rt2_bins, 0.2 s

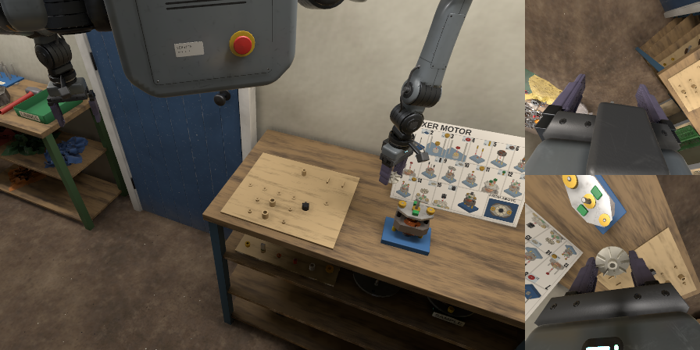R 17 -519 227, 0 0 -100, -42 91 0, 57. L 318 388 384, 0 0 -100, 0 -100 0, 94. Base. Camera -754 51 995, 74 -16 -66, -22 -98 -1

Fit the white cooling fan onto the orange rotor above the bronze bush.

0 99 101 142 128 128 130 117 128 128 128 128 128 128 0 128 128 128
